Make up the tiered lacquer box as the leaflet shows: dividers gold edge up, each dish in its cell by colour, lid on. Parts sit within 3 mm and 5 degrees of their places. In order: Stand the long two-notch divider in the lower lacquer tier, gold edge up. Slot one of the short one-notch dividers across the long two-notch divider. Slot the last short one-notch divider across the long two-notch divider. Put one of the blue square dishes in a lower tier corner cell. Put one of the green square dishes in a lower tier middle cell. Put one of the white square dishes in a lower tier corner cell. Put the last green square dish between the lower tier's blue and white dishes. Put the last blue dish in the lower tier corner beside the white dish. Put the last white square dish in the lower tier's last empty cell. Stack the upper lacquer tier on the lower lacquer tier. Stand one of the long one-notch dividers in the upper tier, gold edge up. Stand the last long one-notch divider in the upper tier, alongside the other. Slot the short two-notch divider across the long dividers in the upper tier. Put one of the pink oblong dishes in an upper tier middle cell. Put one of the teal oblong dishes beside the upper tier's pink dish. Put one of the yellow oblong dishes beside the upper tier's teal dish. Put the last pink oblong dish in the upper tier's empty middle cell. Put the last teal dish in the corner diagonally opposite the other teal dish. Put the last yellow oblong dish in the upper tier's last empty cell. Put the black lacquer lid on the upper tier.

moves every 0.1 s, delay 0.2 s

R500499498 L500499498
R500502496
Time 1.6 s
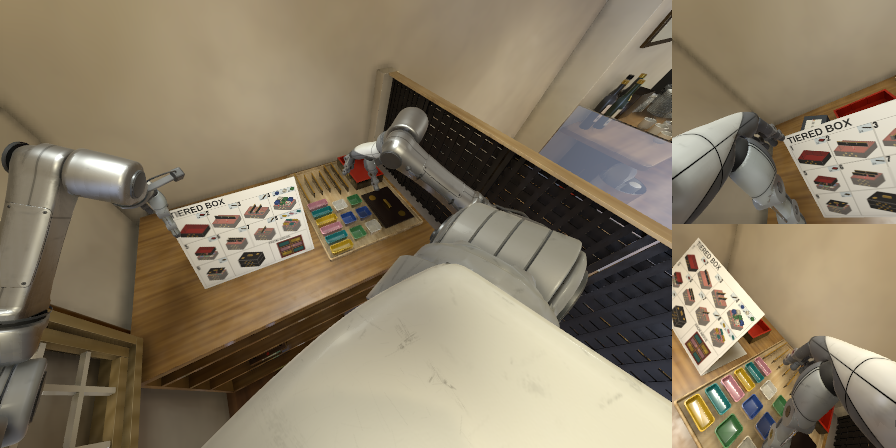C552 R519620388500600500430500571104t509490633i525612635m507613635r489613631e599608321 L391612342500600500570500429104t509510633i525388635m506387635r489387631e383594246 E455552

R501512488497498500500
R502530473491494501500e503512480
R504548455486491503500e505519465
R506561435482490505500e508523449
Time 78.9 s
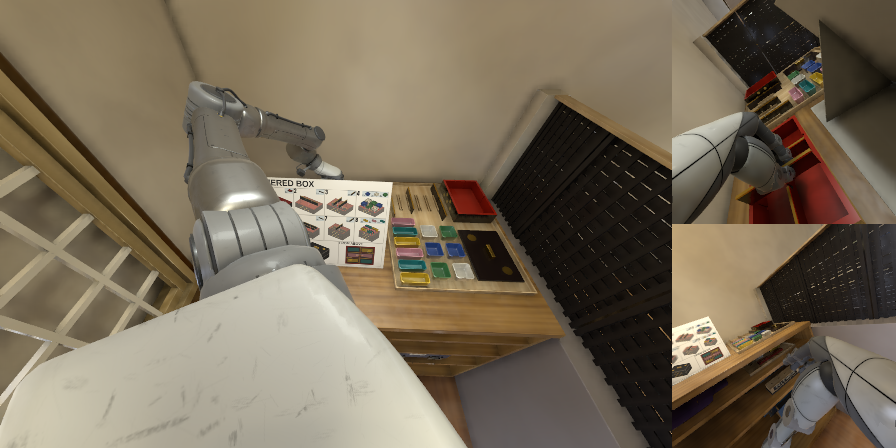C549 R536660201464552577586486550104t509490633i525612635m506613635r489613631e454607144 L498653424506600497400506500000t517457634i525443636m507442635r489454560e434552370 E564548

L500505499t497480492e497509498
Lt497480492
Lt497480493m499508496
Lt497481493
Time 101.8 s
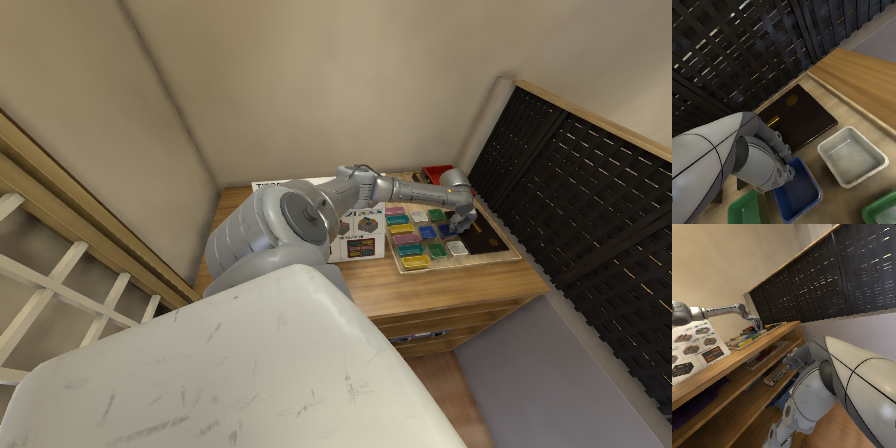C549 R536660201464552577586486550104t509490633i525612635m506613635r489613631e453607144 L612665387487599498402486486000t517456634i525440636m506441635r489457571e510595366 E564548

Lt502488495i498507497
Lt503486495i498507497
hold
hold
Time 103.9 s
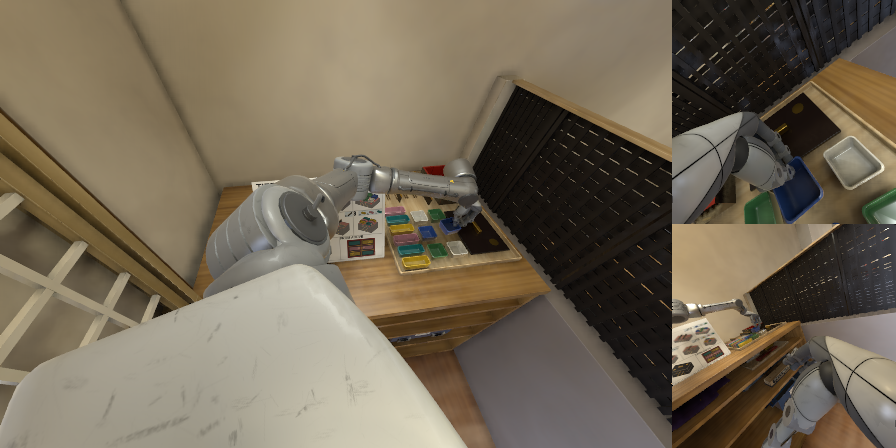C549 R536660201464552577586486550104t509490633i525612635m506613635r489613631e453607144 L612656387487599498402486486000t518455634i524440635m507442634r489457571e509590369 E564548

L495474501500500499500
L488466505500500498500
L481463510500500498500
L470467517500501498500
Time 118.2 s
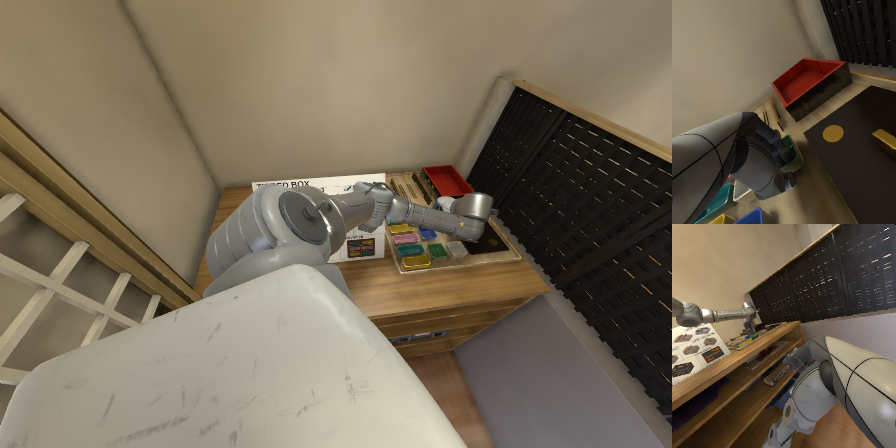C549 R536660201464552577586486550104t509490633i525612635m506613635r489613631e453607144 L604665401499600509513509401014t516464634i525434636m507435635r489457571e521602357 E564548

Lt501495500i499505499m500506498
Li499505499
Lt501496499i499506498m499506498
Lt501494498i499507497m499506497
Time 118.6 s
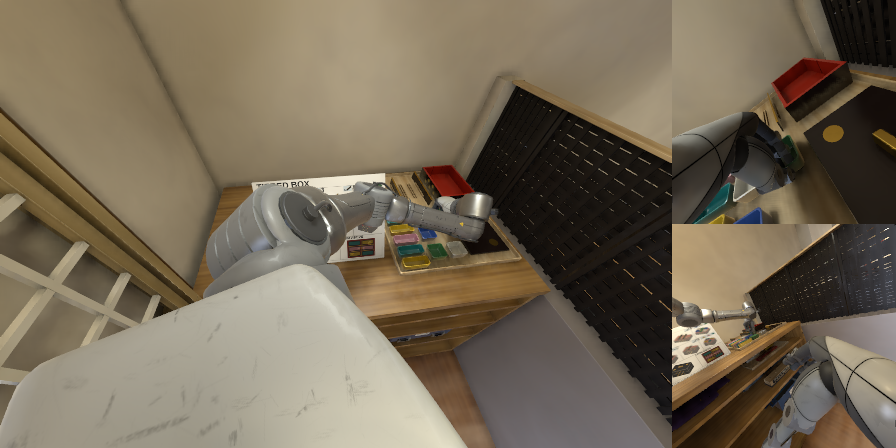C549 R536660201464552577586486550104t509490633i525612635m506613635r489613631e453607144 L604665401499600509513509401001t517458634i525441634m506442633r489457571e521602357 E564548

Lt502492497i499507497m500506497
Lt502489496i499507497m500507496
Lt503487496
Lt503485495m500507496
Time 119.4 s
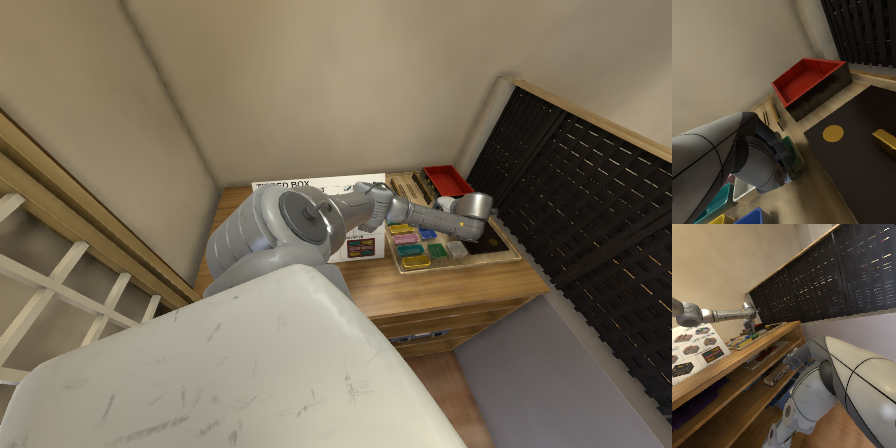C549 R536660201464552577586486550104t509490633i525612635m506613635r489613631e453607144 L604665401499600509513509401000t517458634i525443634m507444632r489457571e521602357 E564548

L499479499
L500478499
L500485499
hold
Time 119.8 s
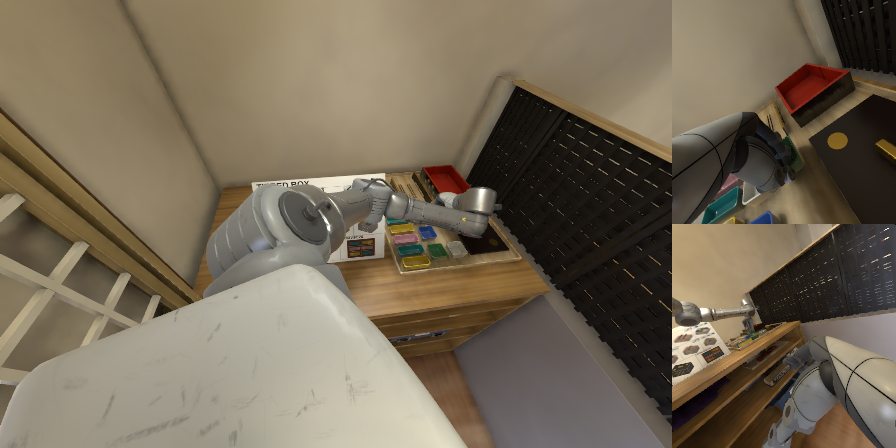C549 R536660201464552577586486550104t509490633i525612635m506613635r489613631e453607144 L604658401499600509513509401000t517458634i525443634m507444632r489457571e520600359 E564548

hold
hold
L498485500499503500500
L495472502498507500500
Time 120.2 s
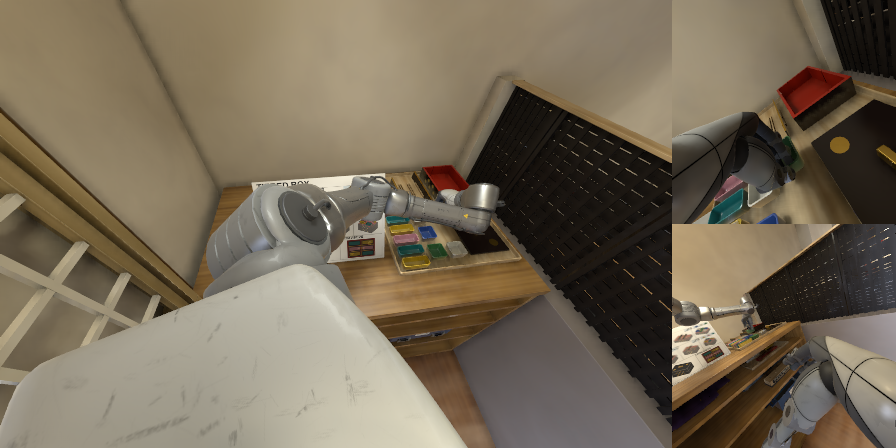C549 R536660201464552577586486550104t509490633i525612635m506613635r489613631e453607144 L604657401499600509513509401000t517458634i525443634m507444632r489457571e519599359 E564548

L488464507498511499500e475482522
L480463513497513499500e466478526
L469467521497515500500e456477526
L462474527496516500500e448476524
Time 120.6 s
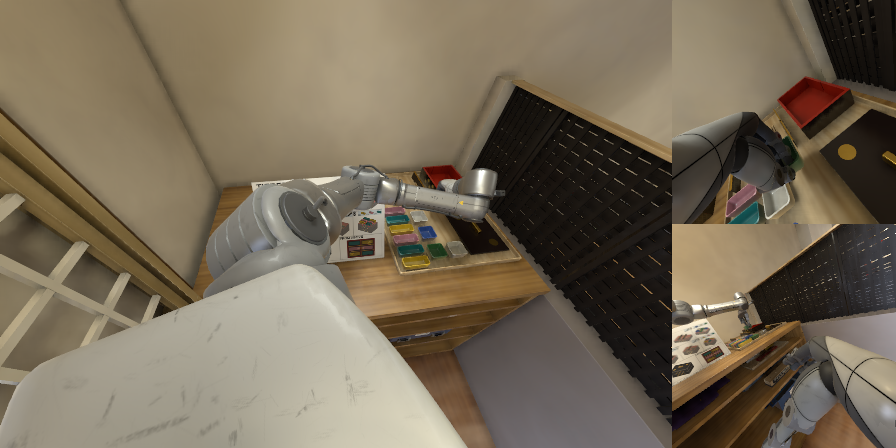C549 R535660201464552577586486550104t509490633i525612635m506613635r489613631e453607144 L601645403501600507501507400000t517458634i525443634m507444632r489457571e513595365 E564548

L457483531496517500500e445476520
L455490532496518500500e444477515
L455495531496518500500e448473512
L455497530496518501500e453473508
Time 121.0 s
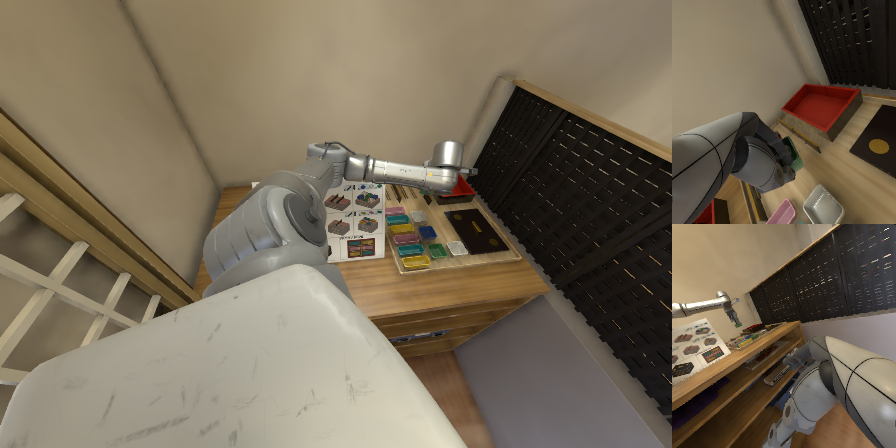C549 R536660201464552577586486550104t509490633i525612635m506613635r489613631e453607144 L582636417501600500473501404000t517458634i525443634m507444632r489457571e486582377 E564548

L454497528496518501500e455473504
L453498526496518501500e459471502
L451498523496518501500
L450498520496518501500
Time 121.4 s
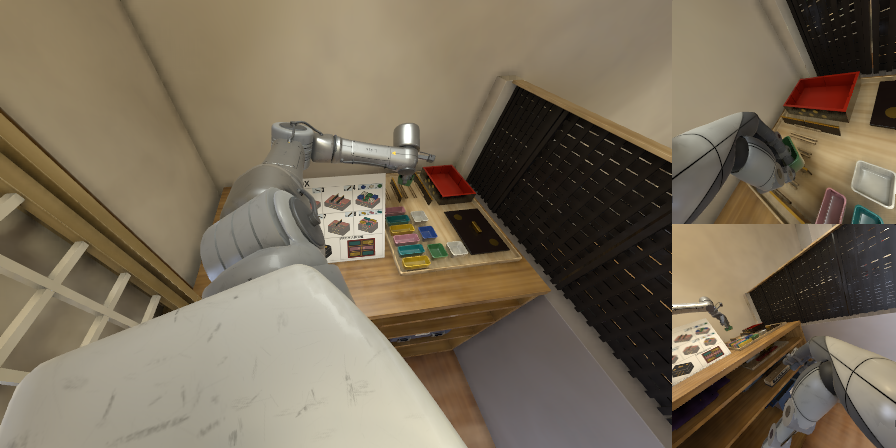C549 R536660201464552577586486550104t509490633i525612635m506613635r489613631e453607144 L563635429498600495448494415000t517458634i525443634m507444632r489457571e467570379 E564548

L450498516496518502500
L449498514497518502500
L448498511497518502500
L447498509497518503500
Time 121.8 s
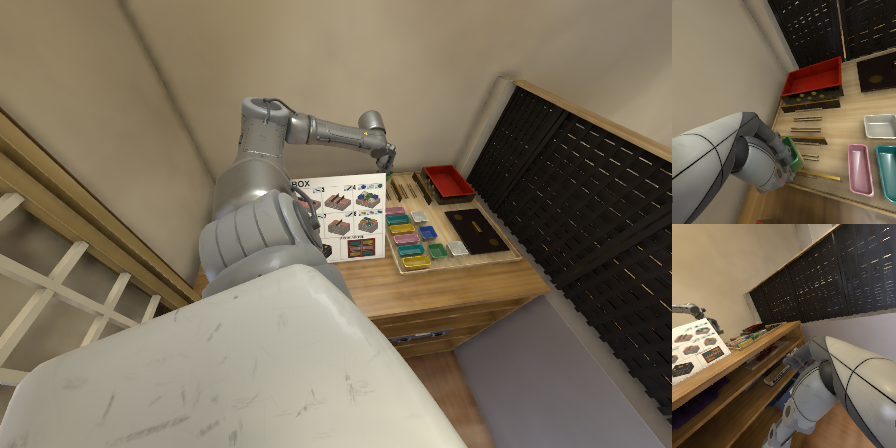C549 R536660200464552577586486550104t509490633i525612635m506613635r489613631e454607144 L541635437493599490426489433000t517458634i525443634m507444632r489457571e455557378 E564548

L446498506497518504500
L446499503497518504500
L446500501497518503500
L446501501497517503500
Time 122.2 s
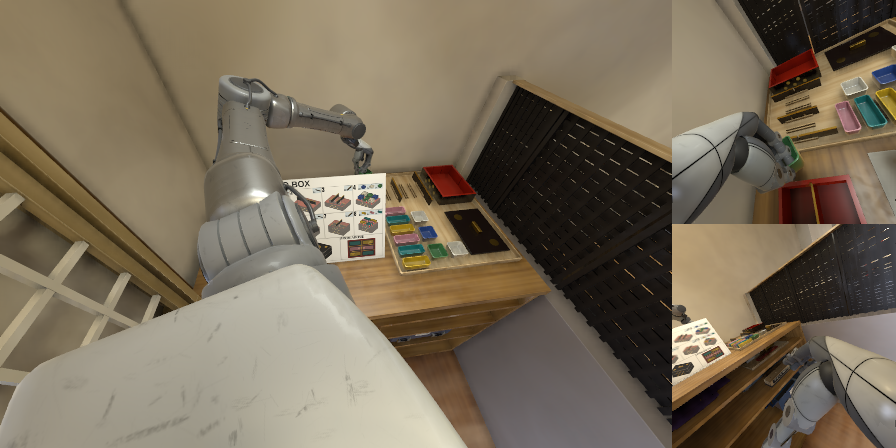C549 R536660200464552577586486550104t509490633i525612635m506613635r489613631e454607144 L518635440486599490412483456000t517458634i525443634m507444632r489457571e448548376 E564548

L448504501498516504500
L452509500498515504500
L463516499498513503500
L476523499498510503500
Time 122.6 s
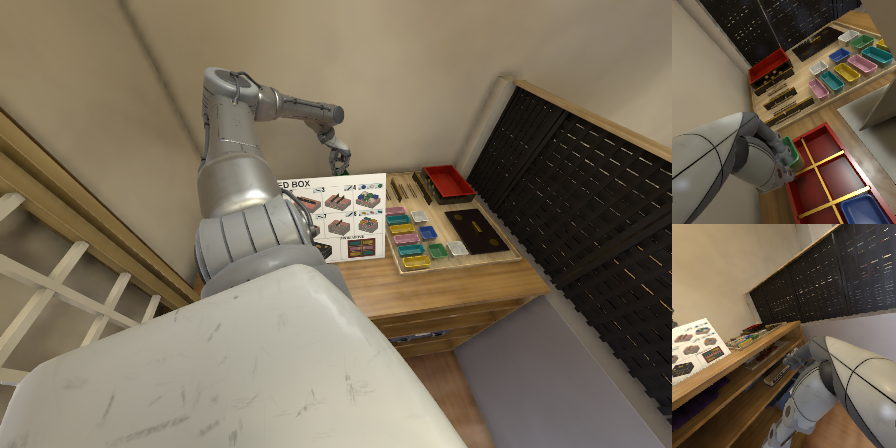C549 R536660200464552577586486550104t509490633i525612635m506613635r489613631e454607144 L495637442480598492405478480000t517458634i525443634m507444632r489457571e443546374 E564548

L488525499499507503500
L497522498499505502500
L500512498
L501503498500501501500
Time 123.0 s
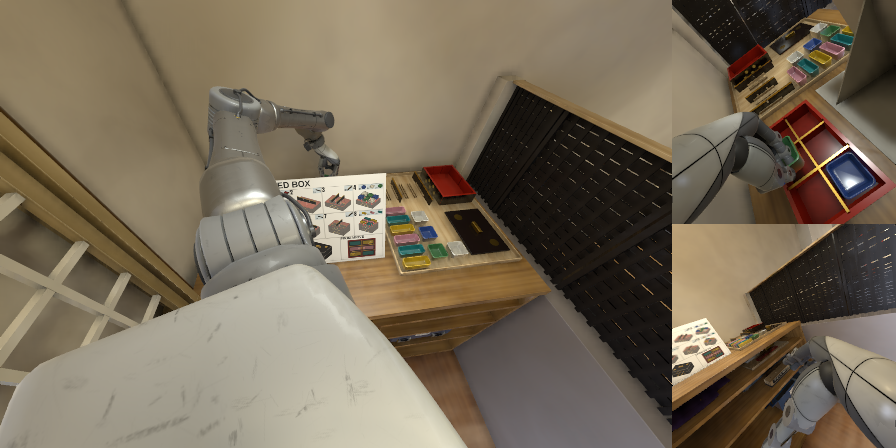C549 R536660200464552577586486550104t509490633i525612635m506613635r489613631e454607144 L489648442476597493403475492000t517458634i525443634m507444632r489457571e444556374 E564548

hold
hold
L499500500499499499500
L499503501497498499500
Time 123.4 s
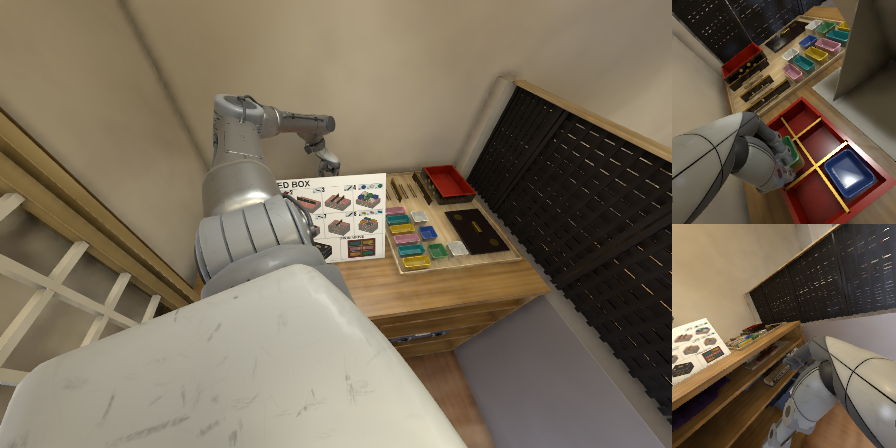C549 R536660200464552577586486550104t509490633i525612635m506613635r489613631e454607144 L489649442475597493404474493000t517458634i525443634m507444632r489457571e444557375 E564548

L499508500
L500513499499499500500
L500518498
L500519498
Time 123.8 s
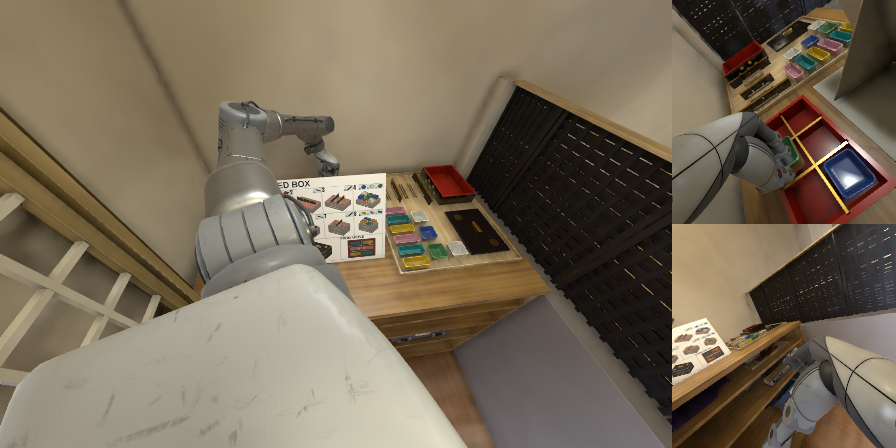C549 R536660200464552577586486550104t509490633i525612635m506613635r489613631e454607144 L488653442476596489404475491000t517458634i525443634m507444632r489457571e446562375 E564548

L501516499
L501512499
L500506499
hold
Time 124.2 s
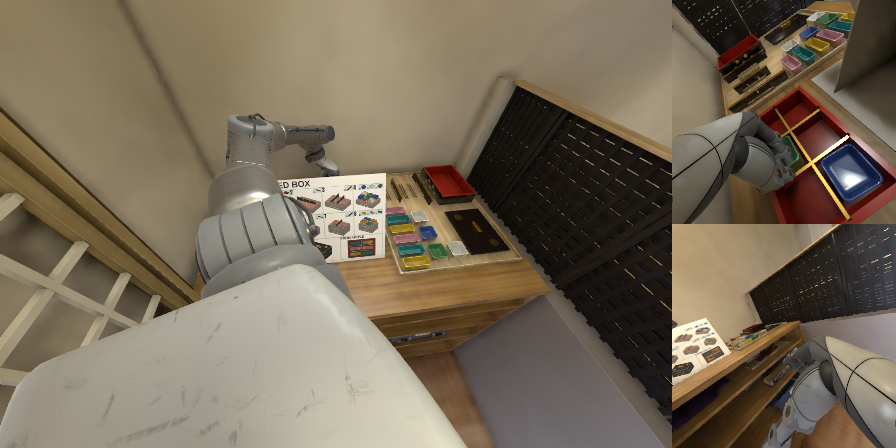C549 R536660200464552577586486550104t509490633i525612635m506613635r489613631e454607144 L489660442476596489404475491000t517458634i525443634m507444632r489457571e449569375 E564548

Lt502488496i498505498m499503498
Lm499505498
Lt499505499i499496500m500496500
Lt500504499
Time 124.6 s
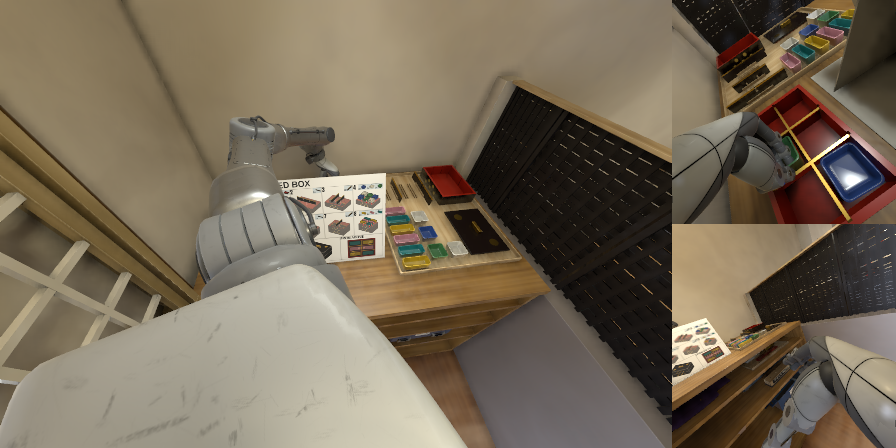C549 R536660201464552577586486550104t509490633i525612635m506613635r489613631e454607144 L489660442476596489404475491000t517458634i524443634m507444633r489457571e449569375 E564548

hold
Lt499507500i501497500m501495501
Lt499507501i501497500m501494502
Lt498508501i501497500
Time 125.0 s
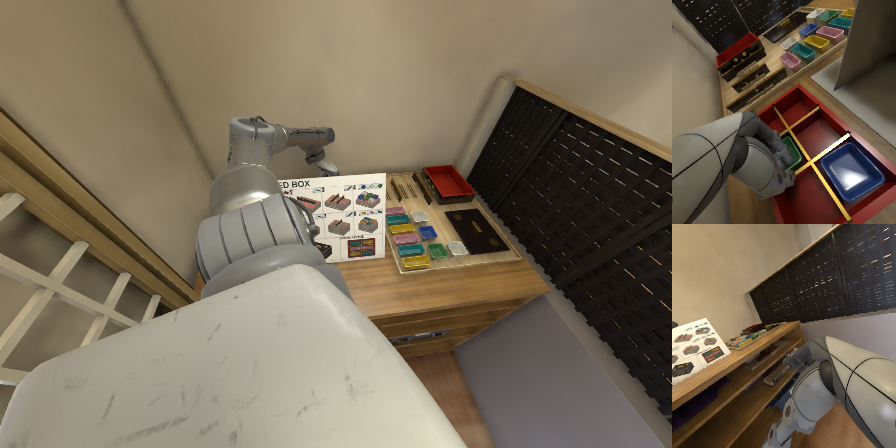C549 R536660200464552577586486550104t509490633i525612635m506613635r489613631e454607144 L488661442476596489404475491007t517462633i524439634m507439633r489457571e449569375 E564548

Lt499502501m500498501
Lt500498501i500499501m499500501
Lt501496500i500500501
hold
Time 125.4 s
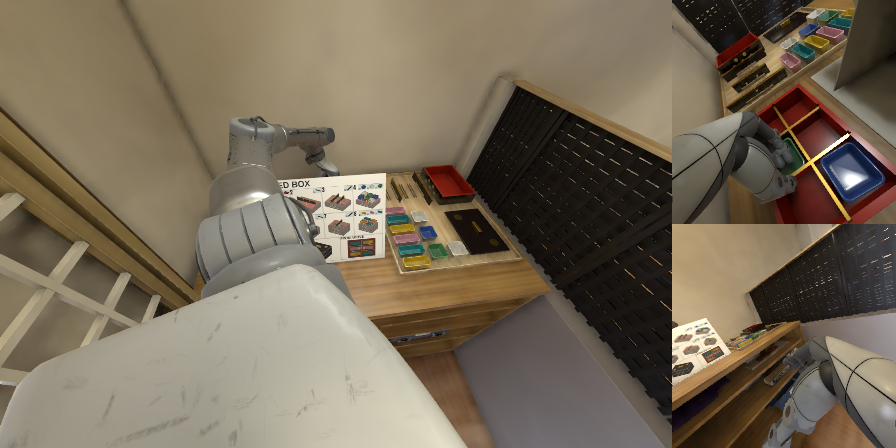C549 R536660200464552577586486550104t509490633i525612635m506613635r489613631e454607144 L489661442476596489404475491017t515468634i525436634m507435635r489457571e449569375 E564548

Lt500498500i500499501
Lt500499500
hold
Li501500500
L499498498
L497496498e500495501
L498491499
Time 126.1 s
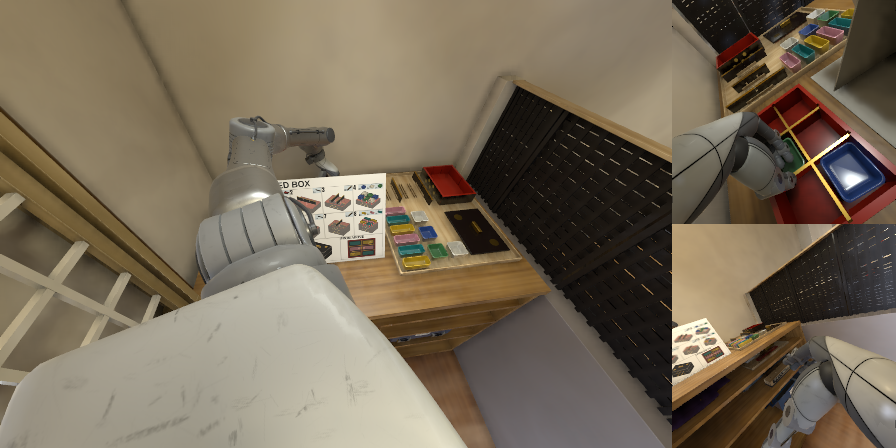C549 R536660200464552577586486550104t509490633i525612635m506613635r489613631e454607144 L488661442476596489404475491014t516465634i525435635m507435635r489457571e448569375 E564548

L500485499
L500478498
L500471498
L502462498
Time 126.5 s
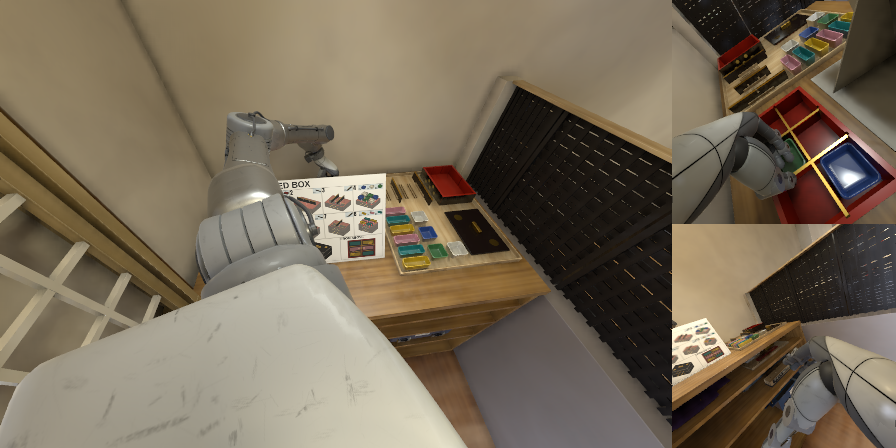C549 R536660200464552577586486550104t509490633i525612635m506613635r489613631e454607144 L488657442476596489404475491014t516465634i526435635m507435635r489457571e447563375 E564548

L504455498
L510450497
L516449495
L524452493
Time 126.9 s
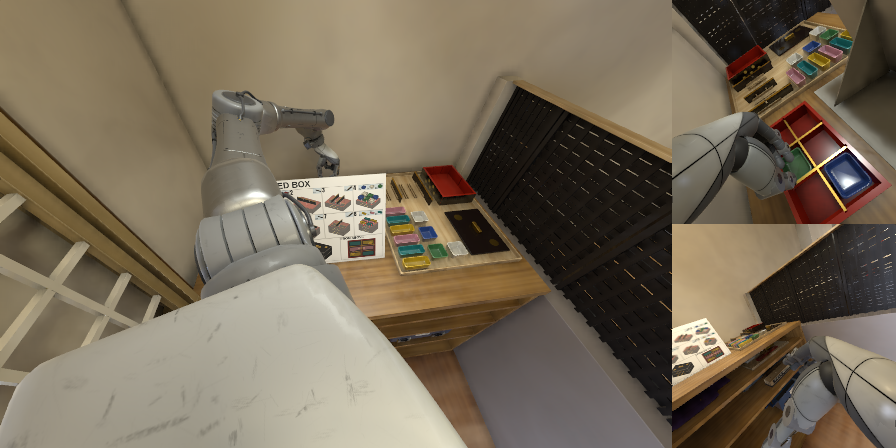C549 R536660200464552577586486550104t509490633i525612635m506613635r489613631e454607144 L489640441476597490404475491014t516465634i526435635m507435635r489457571e444549374 E564548

L532458492
L540468491
L546477490
L550487489e516511507
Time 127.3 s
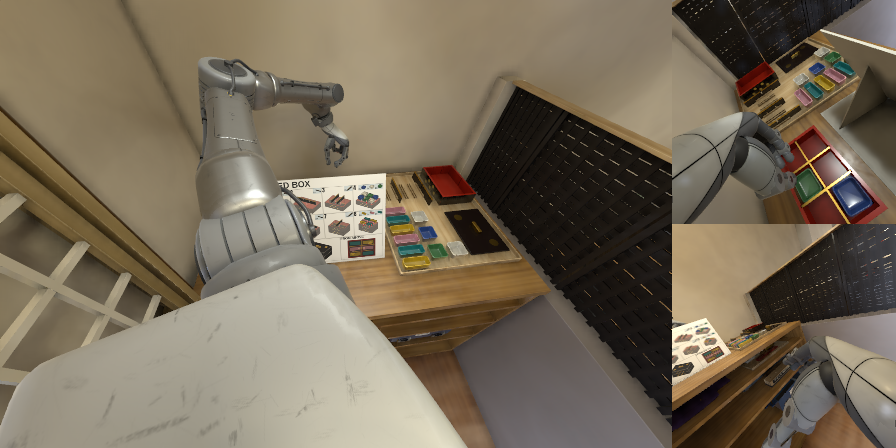C549 R536660201464552577586486550104t509490633i525612635m506613635r489613631e454607144 L501620439476596490404475491014t516465634i526435635m507435635r489457571e446540375 E564548

L552494488
L553497487
L553499486
L552499484
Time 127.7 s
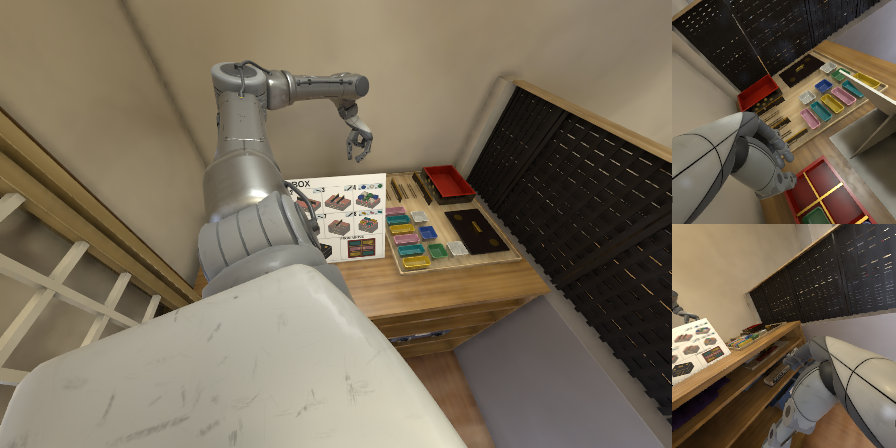C549 R536660201464552577586486550104t509490633i525612635m506613635r489613631e454607144 L523616434476596489404475491014t516465634i526435635m507435635r489457571e454547378 E564548

L551499482
L549499478
L548499475
L546499472
